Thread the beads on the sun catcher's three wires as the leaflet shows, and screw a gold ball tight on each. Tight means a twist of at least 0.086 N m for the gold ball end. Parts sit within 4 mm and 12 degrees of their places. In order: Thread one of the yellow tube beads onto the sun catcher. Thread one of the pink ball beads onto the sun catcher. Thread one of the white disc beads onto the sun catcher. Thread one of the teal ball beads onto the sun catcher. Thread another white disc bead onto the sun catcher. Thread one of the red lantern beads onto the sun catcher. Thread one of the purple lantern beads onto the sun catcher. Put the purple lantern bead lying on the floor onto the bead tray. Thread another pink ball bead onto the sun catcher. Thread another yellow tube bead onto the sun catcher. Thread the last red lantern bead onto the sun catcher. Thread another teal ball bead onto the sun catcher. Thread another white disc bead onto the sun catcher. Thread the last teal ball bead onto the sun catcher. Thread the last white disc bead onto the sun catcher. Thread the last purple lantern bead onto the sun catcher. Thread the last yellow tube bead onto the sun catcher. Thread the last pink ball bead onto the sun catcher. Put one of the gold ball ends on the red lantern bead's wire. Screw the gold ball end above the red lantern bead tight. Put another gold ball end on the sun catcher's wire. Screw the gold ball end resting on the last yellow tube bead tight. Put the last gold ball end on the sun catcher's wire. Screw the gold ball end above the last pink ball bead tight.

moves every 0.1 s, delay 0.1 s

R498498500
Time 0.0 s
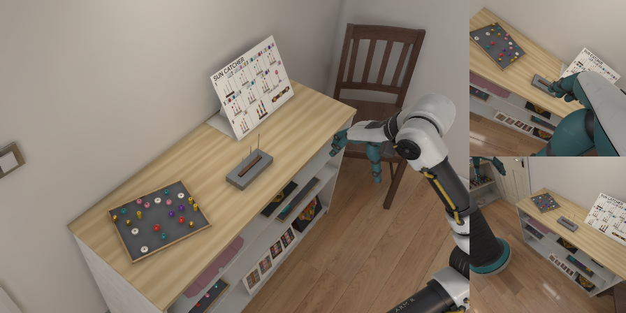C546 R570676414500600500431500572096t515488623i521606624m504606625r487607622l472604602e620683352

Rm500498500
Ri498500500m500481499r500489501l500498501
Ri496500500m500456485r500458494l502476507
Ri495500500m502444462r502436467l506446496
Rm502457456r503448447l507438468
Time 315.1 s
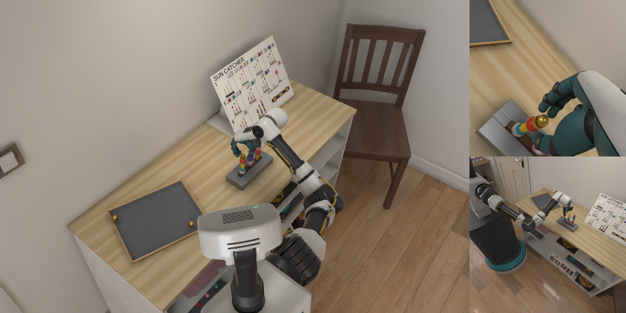C546 R511781525500600500410500544025t515526625i524566625m506566625r490540566l478539559e571761452

R500498498500496500500t500500501i500501500m500501500r500500501
R500498498500493500500l500500501
R500498498500489500500m500501500
R500498499500485500500
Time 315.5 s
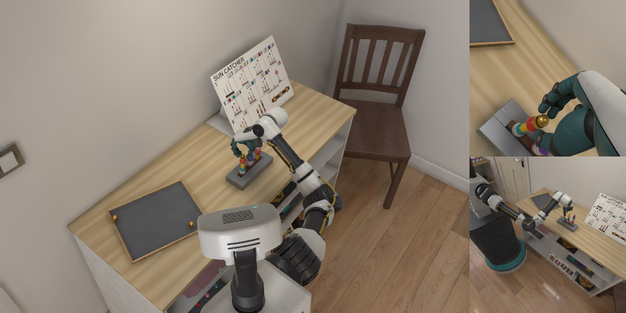C546 R511781525500600500408500540022t515528625i524565625m506566625r490540566l479539559e570761452

R500498499500483500500
R500498499500483500500
R500497498500483500500
R500497498500483500500
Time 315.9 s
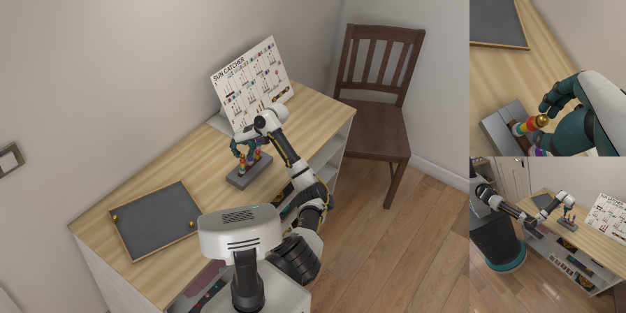C546 R511781526500600500402500519023t515528625i524566625m506566625r490540566l479539559e563761455

R500497498500484500500
R500498498500487500500
R500498498500489500500
R500498498500492500500
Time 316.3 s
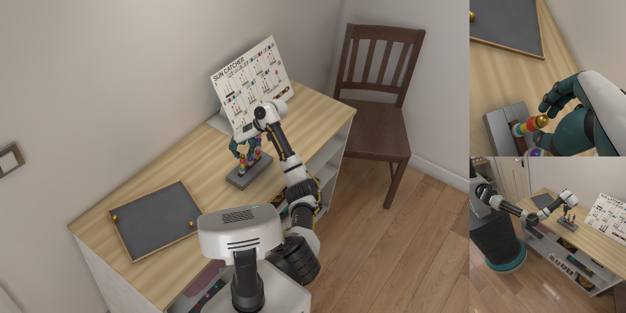C546 R511781525500600500400500497023t515528625i524566625m506566625r490540566l479539559e556760458

hold
hold
hold
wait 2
R501498498
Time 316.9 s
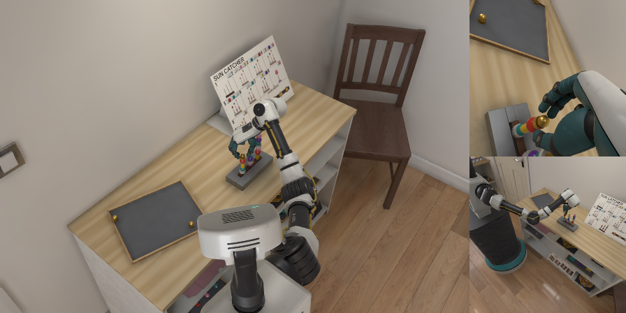C546 R511781525500600500401500490023t515528625i524566625m506566625r490540566l479539559e553759459

hold
R501498499
hold
hold
hold
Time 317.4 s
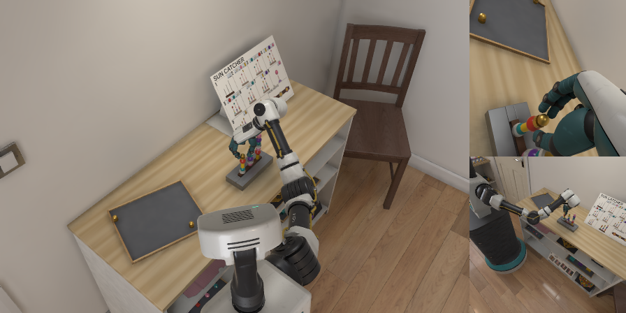C546 R511781526500600500401500490023t515528625i524566625m506566625r490540566l479539559e553759459

R499498497
hold
R499498497
hold
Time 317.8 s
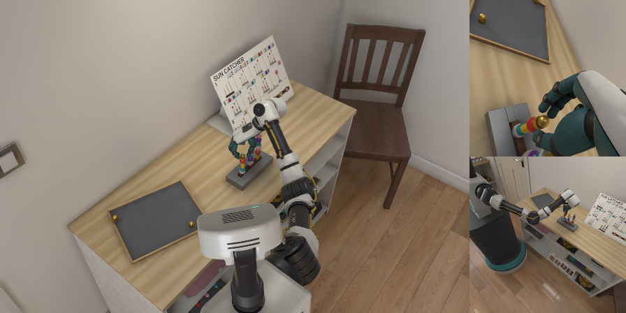C546 R511781525500600500401500490023t515528625i524566625m506566625r490540566l479539559e553759459

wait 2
Rt500507499i500497500m500496500
hold
Ri500497500m500496500
Rt500504500i500497500m500495500
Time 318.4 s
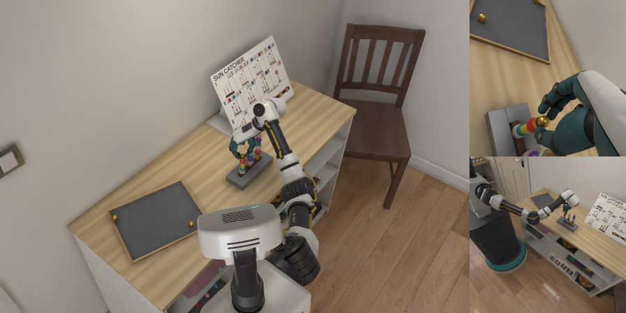C546 R510781525500600500401500490015t515533624i524563625m506563625r490540566l479539559e553759458

Ri500497500
Rt500498500i500497500m500495500
Ri500496501m500501500
hold
